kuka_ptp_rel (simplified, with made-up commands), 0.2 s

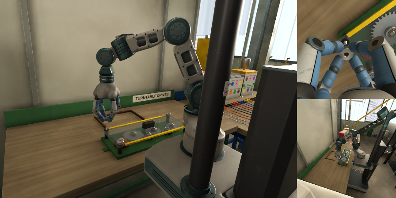R joints 39 -93 20 100 0 61 -134, 415 214 119, 0 0 -100, -99 -14 0, 21, tips 0 -20 157, 20 0 157, 0 20 157, -20 0 157. Torso joints 583. Base. Camera -290 505 443, 77 -56 -30, -57 -82 6

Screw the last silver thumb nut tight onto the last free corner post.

PTP_REL {A1 -0.36, A2 0.36, A3 0.91, A4 0.89, A5 -0.06, A6 -1.77, A7 -12.37}
GRIP(6.4)
